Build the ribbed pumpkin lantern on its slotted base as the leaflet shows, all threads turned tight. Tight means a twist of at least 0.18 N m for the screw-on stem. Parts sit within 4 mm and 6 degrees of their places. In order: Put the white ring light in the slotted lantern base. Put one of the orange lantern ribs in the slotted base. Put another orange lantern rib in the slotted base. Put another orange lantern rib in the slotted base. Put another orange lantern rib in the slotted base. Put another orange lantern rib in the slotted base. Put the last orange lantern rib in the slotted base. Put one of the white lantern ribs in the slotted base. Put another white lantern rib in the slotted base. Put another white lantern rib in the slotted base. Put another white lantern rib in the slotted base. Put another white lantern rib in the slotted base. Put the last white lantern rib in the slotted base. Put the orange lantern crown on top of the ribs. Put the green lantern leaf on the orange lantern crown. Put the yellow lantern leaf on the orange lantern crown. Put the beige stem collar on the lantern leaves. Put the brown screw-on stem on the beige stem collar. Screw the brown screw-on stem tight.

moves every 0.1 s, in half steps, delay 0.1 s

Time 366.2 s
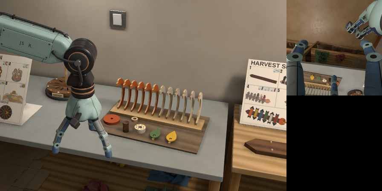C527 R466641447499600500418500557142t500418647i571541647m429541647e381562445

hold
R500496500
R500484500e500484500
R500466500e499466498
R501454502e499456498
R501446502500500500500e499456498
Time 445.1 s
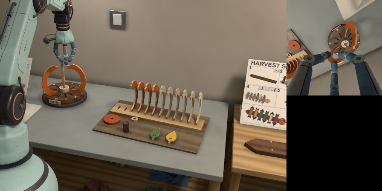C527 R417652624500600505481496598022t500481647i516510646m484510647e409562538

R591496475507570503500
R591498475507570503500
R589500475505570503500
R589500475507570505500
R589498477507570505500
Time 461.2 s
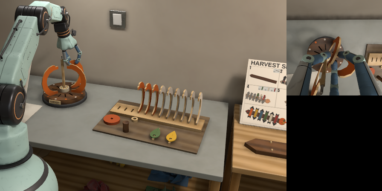C527 R416665651517597517570500429022t500481646i516510647m484510647e404587555

R500462500
R506460497
R522462488500496500500
R542470474498492500500
R568476459498490500500
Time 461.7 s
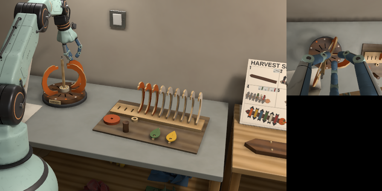C527 R418656650517597517571500429022t500481646i516510647m484510647e405582553

R586486449500488500500
R596490446500486500500
R599492443498484500500
R597496443498484500500
R597498443498486500500
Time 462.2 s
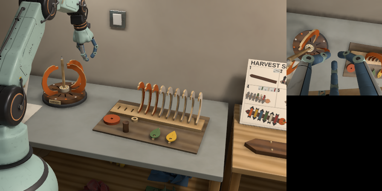C527 R441652637514597518579500439022t500481646i516510647m484510647e416568543

R597498443498486500500
R596498446498486498500
R596498446500486498500
R597500443500484500500
R595502444498484500500
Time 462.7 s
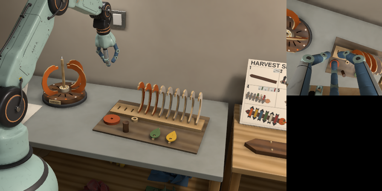C527 R467651621511597519587500450022t500481646i516510647m484510647e427562533

R597502443498486500500
R594506446500486500500
R590510449500486498500
R577518455500488498500
R562524464500490500500
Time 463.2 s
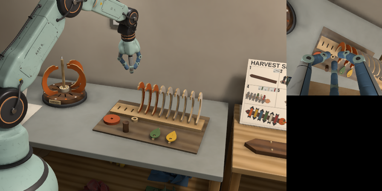C527 R493652606508598521593500463022t500481646i516510647m484510647e439562527

R537528479
R517526491500498498500
R504520497
R500512500
hold
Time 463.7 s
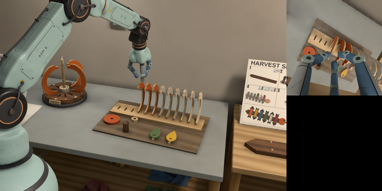C527 R502659601507598521595500468022t500481646i516510647m484510647e445565526

R500504500
hold
hold
hold
R500512500498500500500t500502499i496498498m504498498
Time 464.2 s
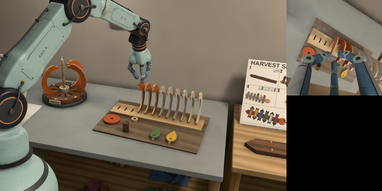C527 R502660601507598521595500468022t500481646i516510647m484510647e445565527

R500526500t500507497i490494495m510494495
R500532502t500503499i496497498m504497498
R500530502t500507497i491495495m509495495
R500526500t500496502i504502503m495502503
R500520500t500497502i506503503m494503503
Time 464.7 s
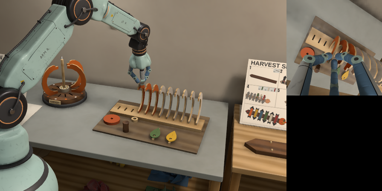C527 R502666601507598520595500468008t500486644i509505643m491506643e446568528

R500512500t500496502i508504504m491504504
Rt500499501m496502502
Ri501501501m499501501
hold
Rt500505500i495497500m505497500
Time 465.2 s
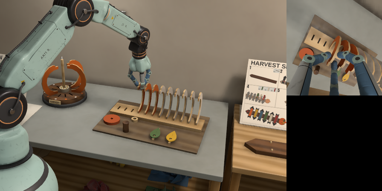C527 R502668601507598520595500468020t500482647i515509647m484509647e447569529

R500502500
Rt500505500i495497500m505497500
Rt500505500i495497499m506497499
Rt500500499i495497500m503498500
Rt500499499i494496499m500499499
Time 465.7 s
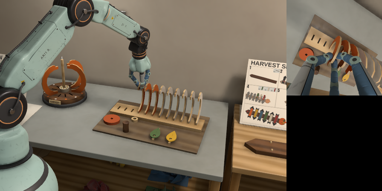C527 R502669601507598520595500468008t500487647i510506647m490506647e447569529

R500500500
R500490500t500509497i493495495m509494495
R500480500t500522489i480487484m524486484
R500470500t500531480i470481470m534480470
R500468500t500532478i468479466m534480466
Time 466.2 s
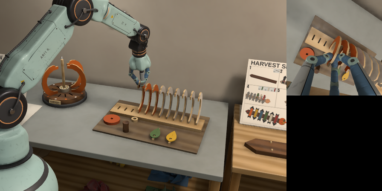C527 R502666601507598520595500468001t500488646i505504646m494504645e446568528

R500480500t500530478i467479464
R500494500i467479465
R500500500t500530479
hold
R498498500i467479465
R491482506500502502500
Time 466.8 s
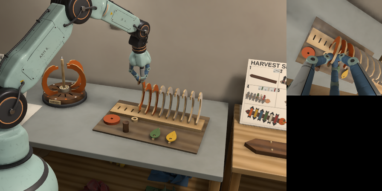C527 R502662601507598520595500468000t500489646i505505646m495505645e445566527

R478464512501502506500
R456448526504502509500
R436438538506502511500
R423438545506504513500
R417440548507504515500
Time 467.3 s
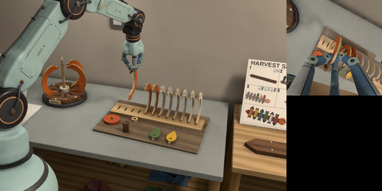C527 R491650608501597523594507466000t500489646i505505646m495505645e441563527

R418444550507504515500
R418444550509502515500
R415448548509502515500
R415450548507502515500
R413452549507502515500
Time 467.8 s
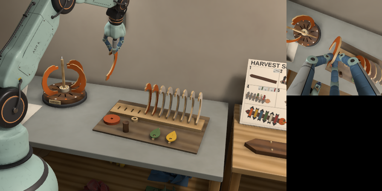C527 R468635621489595530591522464000t500489646i505505646m495505645e433559528

R413456549507502515500
R412458551506500513500
R410466551506496513500
R410474551506494509500
R408482552505492507500
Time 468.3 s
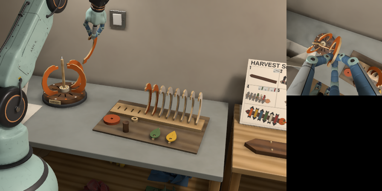C527 R443624635478591535587534466000t500489646i505505646m495505645e426560532

R411496547506488501500
R417510544506484497500
R422526539504478491500
R425544536503472485500
R431564533504464477500
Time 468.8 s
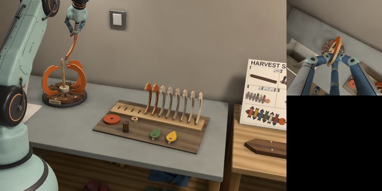C527 R420626647476591535593532481000t500489646i505505646m495505645e417565540

R436580528503460471500
R447584520500460469500
R457580512499460472500
R471568507498468478500
R478558504497476484500
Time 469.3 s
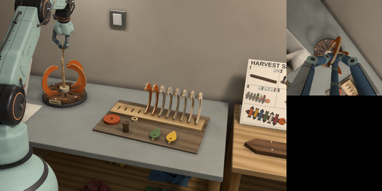C527 R406647653488595528598507517000t500489646i505505646m495505645e408575549

R486544503498484490500
R494532501499492494500
R498522500
R500514500
R500508500500500500500
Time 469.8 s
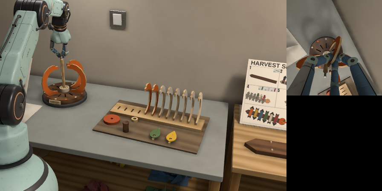C527 R403657653492596525596501527000t500489646i505505646m495505645e405580552

R500504500
R500502500
R500502500
hold
hold
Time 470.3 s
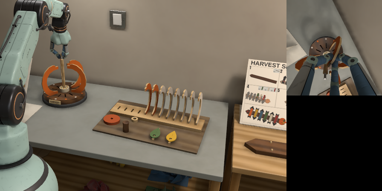C527 R403658653492596525596501527000t500489646i505505646m495505645e405581552

hold
R504504499
R506508501
R504508501
R500506502
hold
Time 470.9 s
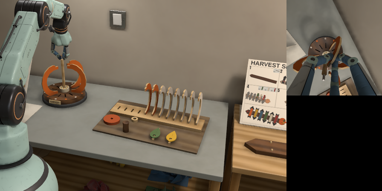C527 R404660654492596525596501527000t500489646i505505646m495505645e405581552

hold
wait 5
R500508500
R500516500
R500514500
hold
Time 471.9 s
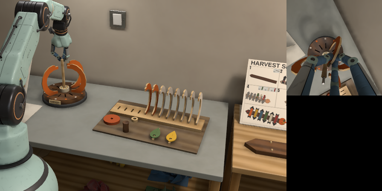C527 R404662654492596525596501527000t500489646i505505646m495505645e405582553

hold
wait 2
R499504504498500498500
R498510509495500497500
R498512509494500499500
R499510506496500499500
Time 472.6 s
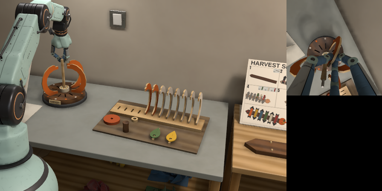C527 R404663654493597524596500527000t500489646i505505646m495505645e405585554

R501506504498500498500
R498504500
hold
hold
hold
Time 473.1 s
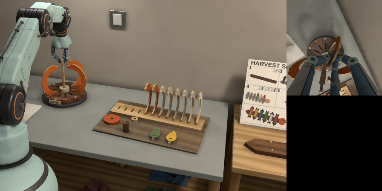C527 R403665655493597521596500527000t500489646i505505646m495505645e405589556

Rt500516491i481488485m519488486
Rt500499500i499500500m501500500
Rt500498500i502501500m498501500
Rt500497500i503502500m497502500
Rt500493500i508504500m492504500
Rt500492500i508504500m492503501
Rt500495500i507503500m493502501
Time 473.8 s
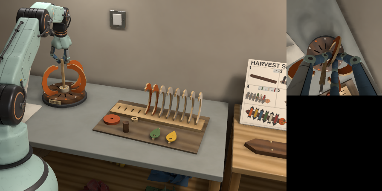C527 R403665655493597521596500527013t500482646i511508646m490508645e405589556

Rt500500501m496501501
Rt500502500
Ri502500500
Rm499500500
hold
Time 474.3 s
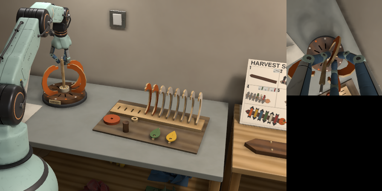C527 R403665655493597521596500527021t500481646i516510646m484509647e405589556

hold
hold
R500486500
R500470500
R502462500
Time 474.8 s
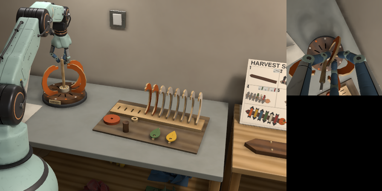C527 R403663655493597521596500527022t500481646i517510646m484509647e405588556

R506462497
R521466490498504500500
R541468482496508501500
R568476471494512501500
R588484461494514503500
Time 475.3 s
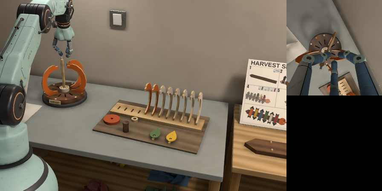C527 R410654652494598520597501524022t500481646i517510646m484509647e407584554

R599488455494516503500
R597492453492516501500
R597496452492516499500
R595498452494516499500
R597498452494516499500
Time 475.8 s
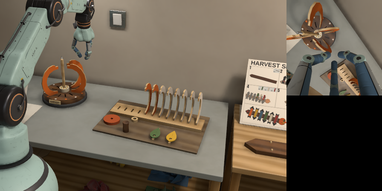C527 R436651640495599515600504509022t500481646i517510646m484509647e418576547

R598498449492516499500
R597498452492516499500
R595500452494514499500
R594500450494514499500
R594500450494516499500
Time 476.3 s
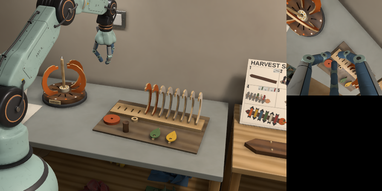C527 R463651626497599510600504494022t500481646i517510646m484509647e430572542

R596500450494516499500
R594502450494514499500
R594502450493514497500
R596504450493516497500
R594506450493516497500
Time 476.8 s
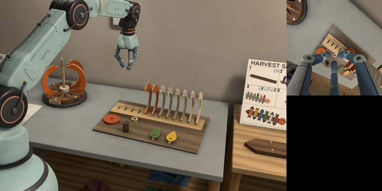C527 R489651612498600505598503479022t500481646i517510646m484509647e441574537

R592510450494514499500
R577518457496512499500
R561524466496510499500
R535526479
R517528491498502498500
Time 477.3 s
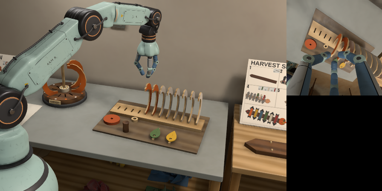C527 R510656600499600500595501468022t500481646i517510646m484509647e453582535

R506518497
R500510500
R500506500
hold
R500502502
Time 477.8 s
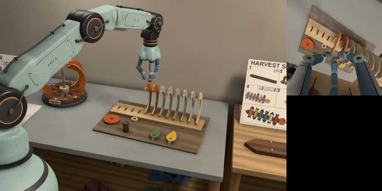C527 R511659599500600500595500468022t500481646i517510646m484509647e454584535

R500502502
hold
hold
hold
R500512500t500502499i498499499m503498499
R500524502t500508497i490494496m510494495
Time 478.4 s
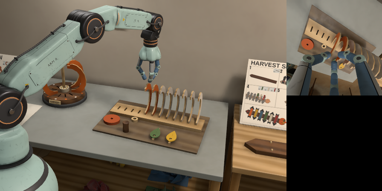C527 R511660600500600500595500468022t500481646i517510646m484509647e454585535

R500530502t500503499i496498499m504498498
R500528502t500508497i490494495m510494495
R500524500t500496502i504502502m495503503
R500520500i505503503
R500514500t500495503i507504504m491504504
